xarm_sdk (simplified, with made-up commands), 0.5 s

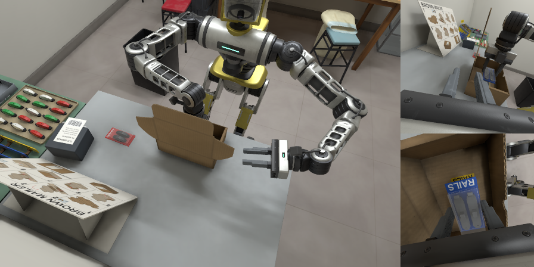R 437 -2 872, 0 0 -100, -100 -9 0, 52. L 507 221 979, 27 -94 -19, -96 -28 1, 30. Base. Camera 898 233 1630, -51 -23 -83, -44 90 2
right.set_servo_cartesian([436.8, -1.9, 872.0, -179.9, -0.1, -84.7])
right.set_gripper_position(404)
left.set_servo_cartesian([506.9, 220.7, 978.8, 177.5, -79.0, -71.6])
left.set_gripper_position(231)
base.move(0.0, 0.0, 0.0)

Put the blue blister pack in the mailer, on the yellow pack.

right.set_servo_cartesian([437.1, -2.1, 834.3, -179.9, -0.1, -84.7])
right.set_gripper_position(520)
left.set_servo_cartesian([506.9, 220.7, 978.9, 178.2, -79.1, -72.2])
base.move(-0.2, 0.0, 0.0)
